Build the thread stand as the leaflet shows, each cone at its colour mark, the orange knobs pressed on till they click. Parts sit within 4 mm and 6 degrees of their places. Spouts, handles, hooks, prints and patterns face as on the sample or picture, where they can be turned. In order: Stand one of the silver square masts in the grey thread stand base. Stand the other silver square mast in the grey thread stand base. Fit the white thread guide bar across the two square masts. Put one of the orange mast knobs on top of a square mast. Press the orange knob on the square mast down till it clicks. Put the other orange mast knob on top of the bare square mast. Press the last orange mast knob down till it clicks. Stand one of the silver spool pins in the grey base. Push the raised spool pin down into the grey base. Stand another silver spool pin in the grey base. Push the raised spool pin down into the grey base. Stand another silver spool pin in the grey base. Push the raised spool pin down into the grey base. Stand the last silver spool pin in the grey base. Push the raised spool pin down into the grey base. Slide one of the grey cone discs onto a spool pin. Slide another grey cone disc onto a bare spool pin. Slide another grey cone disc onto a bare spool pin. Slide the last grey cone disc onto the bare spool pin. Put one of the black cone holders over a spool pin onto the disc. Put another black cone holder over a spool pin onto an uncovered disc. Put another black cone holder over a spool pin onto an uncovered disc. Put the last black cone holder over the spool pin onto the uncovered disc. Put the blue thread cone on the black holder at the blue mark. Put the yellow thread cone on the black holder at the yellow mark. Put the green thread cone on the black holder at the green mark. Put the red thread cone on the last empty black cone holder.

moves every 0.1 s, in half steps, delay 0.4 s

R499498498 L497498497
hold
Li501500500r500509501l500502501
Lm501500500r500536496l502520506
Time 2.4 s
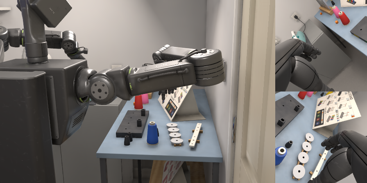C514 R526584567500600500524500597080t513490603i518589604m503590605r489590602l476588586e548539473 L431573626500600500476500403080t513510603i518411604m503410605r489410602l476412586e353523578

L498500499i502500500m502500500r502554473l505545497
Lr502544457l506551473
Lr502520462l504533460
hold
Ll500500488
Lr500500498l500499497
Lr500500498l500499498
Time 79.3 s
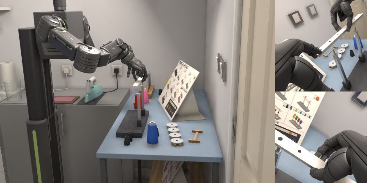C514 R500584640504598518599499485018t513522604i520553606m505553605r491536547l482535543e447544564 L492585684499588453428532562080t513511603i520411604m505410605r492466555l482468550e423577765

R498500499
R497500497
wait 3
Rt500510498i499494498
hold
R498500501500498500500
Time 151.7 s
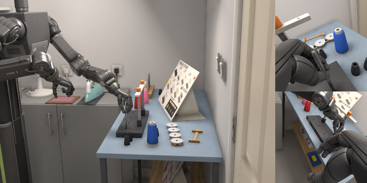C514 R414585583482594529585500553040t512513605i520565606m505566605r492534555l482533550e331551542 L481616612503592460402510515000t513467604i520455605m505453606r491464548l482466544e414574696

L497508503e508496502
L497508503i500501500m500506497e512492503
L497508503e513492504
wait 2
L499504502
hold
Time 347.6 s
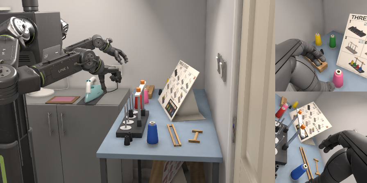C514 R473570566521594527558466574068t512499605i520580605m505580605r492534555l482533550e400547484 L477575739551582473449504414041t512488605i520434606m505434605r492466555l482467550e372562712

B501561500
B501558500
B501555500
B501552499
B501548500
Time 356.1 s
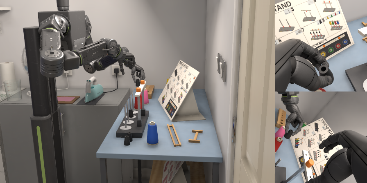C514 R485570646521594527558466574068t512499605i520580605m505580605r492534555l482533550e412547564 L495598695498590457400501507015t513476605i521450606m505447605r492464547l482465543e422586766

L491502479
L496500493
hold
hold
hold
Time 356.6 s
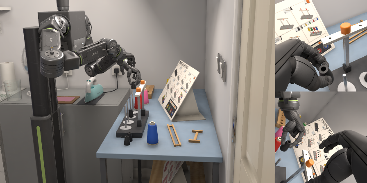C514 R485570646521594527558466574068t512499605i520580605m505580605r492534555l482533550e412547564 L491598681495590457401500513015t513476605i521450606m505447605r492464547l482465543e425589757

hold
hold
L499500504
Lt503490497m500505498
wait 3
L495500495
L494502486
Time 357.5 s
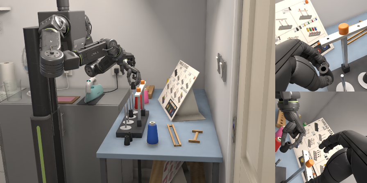C514 R485570646521594527558466574068t512499605i520580605m505580605r492534555l482533550e412547564 L491598681495590457401500513015t514477604i521450606m506447605r492464547l482465543e425589757

L492504471
L490506460
L492510462t500490498
L493510471
L494508484
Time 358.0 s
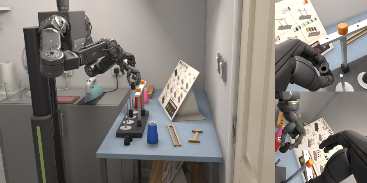C514 R485570646521594527558466574068t512499605i520580605m505580605r492534555l482533550e412547564 L490599679495590457401500513015t514477604i521450606m506448605r492464547l482465543e425589755

hold
hold
hold
L499504504
L499508502
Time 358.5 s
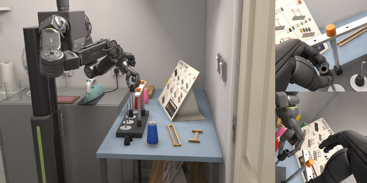C514 R485570646521594527558466574068t512499605i520580605m505580605r492534555l482533550e412547564 L489601673495590457401500513015t514477605i521451606m506447605r492464547l482465543e425590750

L499512502
L499512502
hold
hold
hold
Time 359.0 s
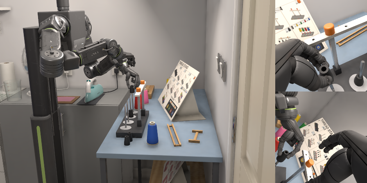C514 R485570646521594527558466574068t512499605i520580605m505580605r492534555l482533550e412547564 L489602673494590457401500513015t514477605i521451606m506447605r492464547l482465543e424590750

hold
L498508501
L498522501
L498546499
L500566500
L500586500
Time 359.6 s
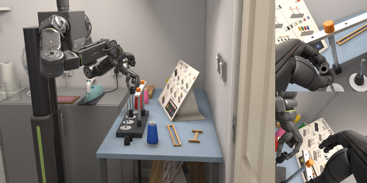C514 R485570646521594527558466574068t512499605i520580605m505580605r492534555l482533550e412547564 L489603673495590457401500513015t514477605i521451606m506447605r492464547l482465543e424590750

L500594500
L498592499
L498580499
L498560499
L500540500
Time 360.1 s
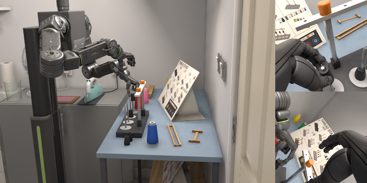C514 R485570646521594527558466574068t512499605i520580605m505580605r492534555l482533550e412547564 L490617672494590457401500514015t513477605i521451606m506447605r492464547l482465543e420591751

L499522502
Lt500492498i499504499m500503499
L498504501t500497500i500501500m500501500
Lt500501500i500499500m500499500
Lt500501500i500499500m500499500
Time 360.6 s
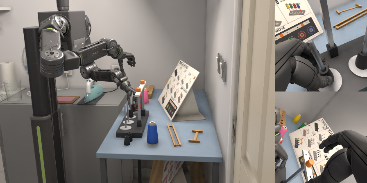C514 R485570646521594527558466574068t512499605i520580605m505580605r492534555l482533550e412547564 L490629672494590457401500513015t513477605i521451606m506447605r492464547l482465543e418591750

Lt500502500i500498500m500498500
Lt500502500i500497500m500497500
L499500502t500505500i500493500m500494500r500501501l500500501
Lt500509500i499487500m500490500r500501504l500501503
Lt500506500r500501503
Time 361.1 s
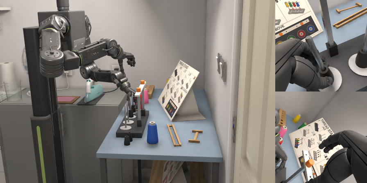C514 R485570646521594527558466574068t512499605i520580605m505580605r492534555l482533550e412547564 L490630672494590457401500513020t513479605i521448606m506445606r492464547l482465543e418591750

Li499493499r500501506l501501504
Ll501501503
Ll501501503
R497502497t500505500i500495500m500494500 L498496506t500499500r500500502
R497506489500502500500t500511500i500489500m500489500 L500492515
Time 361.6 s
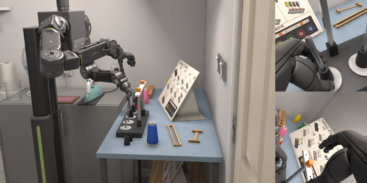C514 R485570646521594527558466574068t512499605i520580605m505580605r492534555l482533550e412547564 L490630672495590457401500513038t513486605i520436606m506435606r492466551l482467546e418591750

R496516470501506502500t500511500i500489500m500488500 L500482531t500500499i500499500l500500501
R494528446503510505500t500502500i500499500m500499500 L503472549500502500500e509488548
R493536421506518508500t500507500i500498500m500497500r500500499l500500499 L504456561500508500500e519480567
R491542398509524513500t500503500i500497500m500497500r500500501l500500501 L507438571502516501500t500501500e533470584
R489544381512532516500t500502500i500498500m500497500r499500500l500500501 L507416571502526499500e547458594
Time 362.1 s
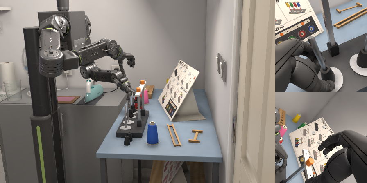C514 R485572643521594527559466573048t513509605i520569606m505569605r492534555l482533550e410546563 L490628674495590457401500513038t513486605i520435605m506435606r492466555l482468550e418591752

R490542371514536518500t501506499i500495499m500495499r500500499l500500499 L508398569505534497500
R490542371513540520500t500501500i500499500m500499500r499500500l501500500 L507388558505542497500
R490542377513542520500t500506500i500497500m500497500r500500499l500500499 L506384547505546497500
R491544383513542520500t500497500i500501500m500501500r500500501l500500501 L504384537505548497500
R490548387513542520500m500501500 L500386529507548498500
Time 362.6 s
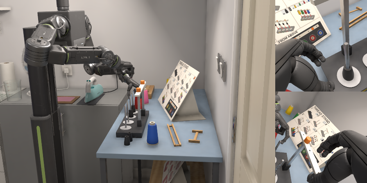C514 R483580623517594531573467560042t513512605i520567605m505567605r491534555l482533550e398531557 L492615687490591459403501525040t513487604i520434605m506435606r492466555l482468550e425585768

R489554391515544521500 L499384527507548498500
R488558395515544521500 L498380529506546500500e580416547
R488562399515542521500 L499384533504542499500e575406550
R488566401513542520500 L501394535504534499500e563404549
R488574401515542521500 L500414531502526499500e544422537
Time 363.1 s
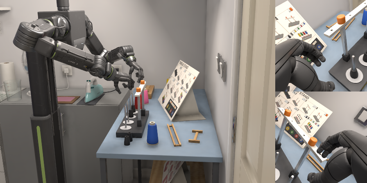C514 R482589599514592536591474532041t513512604i520567605m505566605r492534555l482533550e394519556 L492592694481593468416501555040t513487604i520434605m506435606r492466555l482468550e440572781

R488582401515542521500 L499436525500518500500e529442524
R489590406513540520500 L498460516e515464514
R492596417512536518500 L498478508e509480507
R494598438510532515500e505588518 L499490504500502500500
R499598466509526513500
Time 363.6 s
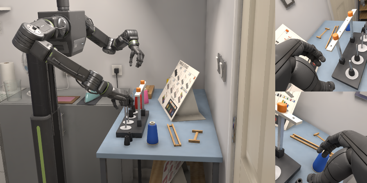C514 R480604578512590542599487501042t513512604i520567605m505566605r492534555l482533550e393523556 L492573701475594476431500572040t513487604i520434605m506435606r492466555l482468550e452555790

R502584492506520510500
R504562507502512507500
R503538513501508504500
hold
hold
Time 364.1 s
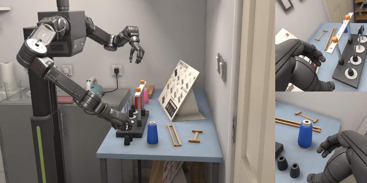C514 R480624566512587547598498479042t513512604i520567605m505566605r492534555l482533550e395540560 L493570701475594477433500574040t513487604i520434605m506435606r492466555l482468550e453552791

hold
R499500502
hold
hold
R500504508
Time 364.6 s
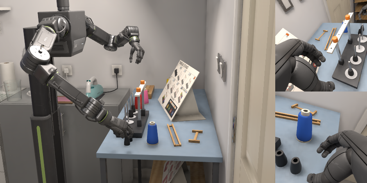C514 R480628568512587547597500476042t513512604i520567605m505566605r492534555l482533550e396543561 L492570701475594477433500574040t513487604i520434605m506435606r492466555l482468550e453552791

R502510517
R506520531
R509530542
R510534546
R509534548t500503500i500497500m500497500
R508528539t500505500i500495500m500495500
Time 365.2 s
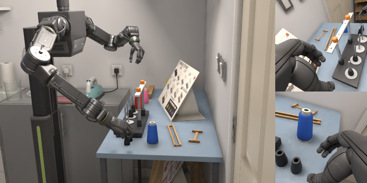C514 R481629569512587547597500476042t513512604i520567605m505566605r492534555l482533550e397545561 L493570701475594477433500574040t513487604i520434605m506435606r492466555l482468550e453552791

R506522531t500505500m500495500
R503512519t500505500i500495500m500495500
Rt500504500i500496500m500495500
R499502504t500504500i500496500m500495500
R498500501t500504500i500496500m500495500
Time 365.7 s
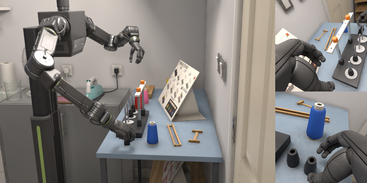C514 R483637578512587547597500476034t513515604i520563605m505562605r492534555l482533550e400550564 L493570702475594477433500574040t513487604i520434605m506435606r492466555l482468550e453552791

Rt500504500i500496500m500495500
Rt500504500i500496500m500495500
Rt499504500i500496500m500495500
Rt499499500i500496500m500500499
R498498501500498500500i500496500m500501499
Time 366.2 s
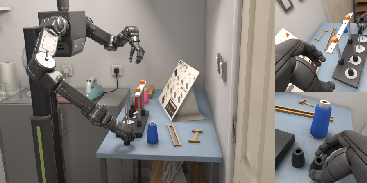C514 R483637579512587547597500476023t513521604i520557605m505555605r492534555l482533550e400551564 L493570702475594477433500574040t513487604i520434605m506435606r492466555l482468550e453552791

Ri500495500
Ri500495500
hold
R498494501t501507499i499499499m500499500r500500499l500500499
R498484501t501508499r500500498l500500498
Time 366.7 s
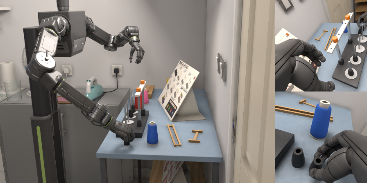C514 R483637579511587547597500476019t513521605i520551605m505554605r492534555l482533550e400551564 L493570702475594477433500574040t513487604i520434605m506435606r492466555l482468550e453552791

R498474499501502498500m500498499r500500497
R498468499i500497499l501500498
R498470501i500496499r500501498l501500498
Rt500506499i500495499m500497500r500501498
Rl500500498
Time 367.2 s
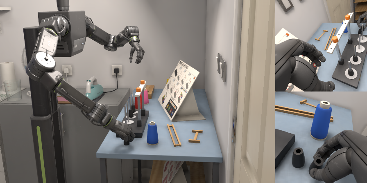C514 R483636579511588547597500477017t513523605i520551605m505554605r492534554l482533549e400549563 L493570702475594477433500574040t513487604i520434605m506435606r492466555l482468550e453552791

Ri499496499r500501498
Rl500501499
hold
hold
hold
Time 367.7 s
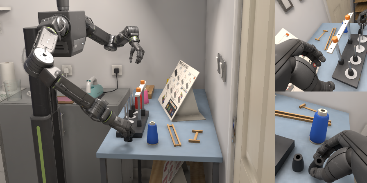C514 R483632579512587547597500476016t512523605i520550605m505553605r492534551l482533546e399546562 L493570702475594477433500574040t513487604i520434605m506435606r492466555l482468550e453552791

hold
R499498504
hold
hold
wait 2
Re499504502
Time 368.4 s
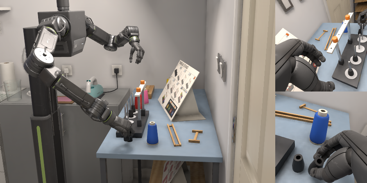C514 R483632579512587547597500476016t512523605i520550605m505553605r492535550l482534545e399546562 L493570702475594477433500574040t513487604i520434605m506435606r492466555l482468550e453552791

Re490514508
Re480524511
Re472534517
Re469544523
Re465552530
Re464562540
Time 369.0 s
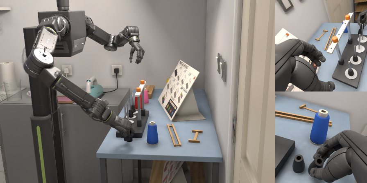C514 R483632580512587547597500476016t512523605i520550605m505553605r492535550l482534545e398547563 L493570702475594477433500574040t513487604i520434605m506435606r492466555l482468550e452552791

Re463570550
Re466578561
Re474578565
hold
Rt501507498m500497498r500500499l500500499e492530529
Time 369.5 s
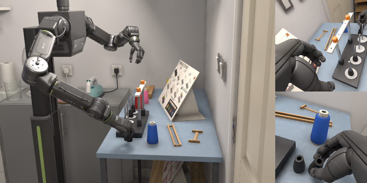C514 R484632580512587548597500477016t512523605i520550605m505553605r492535550l482534545e391558569 L493570702475594477433500574040t513487604i520434605m506435606r492466555l482468550e452552791

hold
hold
R498498499
hold
R496496499
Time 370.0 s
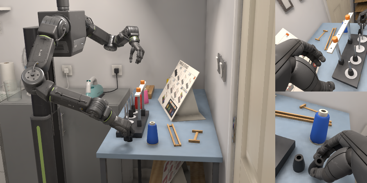C514 R483632580512587548597500476016t512523605i520550605m505553605r492535549l482534545e387568578 L493570702475594477433500574040t513487604i520434605m506435606r492466555l482468550e452552791

R492488498
R485476494
R469454483498502501500
R454434471
R439416456
R430406445500502500500
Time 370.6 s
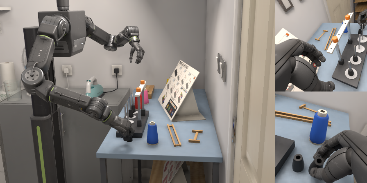C514 R482630579512587547597500476016t512523604i520550605m505553605r492535549l482534544e386567577 L493570702475594477433500574040t513487604i520434605m506435606r492466555l482468550e452552791

R425402440500502500500t502508498i499496498
R427406442498502501500t502509498i499495498m500496499r500501499l500501499
R440416463498502501500r500501498
R455428490498502501500t501509498l500501499
R481444532498502501500t500509498
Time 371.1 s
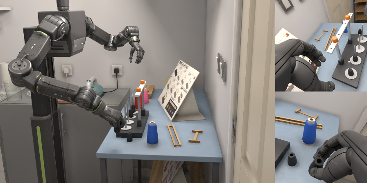C514 R471615570513588546597500474016t513523604i520550605m505553605r492535549l482534544e374554571 L492570701475594477433500574040t513487604i520434605m506435606r492466555l482468550e452552791

R504458569498504501500
R528472603
R543480622498504499500
R553484625498504499500
R554484619498504499500
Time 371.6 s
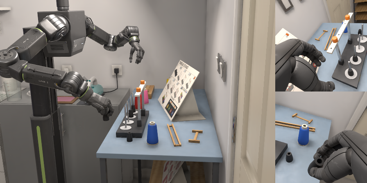C514 R463601569512589544596500472015t513523604i520550605m506552605r492536547l482535543e364546571 L492570701475594477433500574040t513487604i520434605m506435606r492466555l482468550e452552791

R552486606
R546492589498502499500
R535496568
R524500548
R510500530
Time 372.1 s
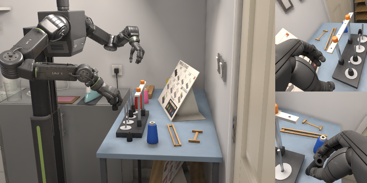C514 R473598593513590542595500470015t513523604i520550605m506552605r492536547l482535543e372550569 L493570702475594477433500574040t513487604i520434605m506435606r492466555l482468550e453552791

Rt501506499i500497500m499498499
Rr500500501l501499501
Ri499497499
hold
hold
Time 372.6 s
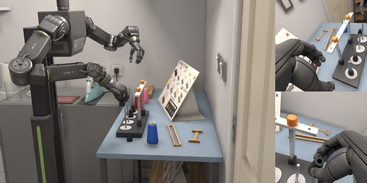C514 R479598603513590541595500469016t513523605i520550606m505553605r492536547l482535543e378557571 L493570702475594477433500574040t513487604i520434605m506435606r492466555l482468550e452552791

R501500504
R505500514
R509502527
R514506541
R515508544t499506498r500499501
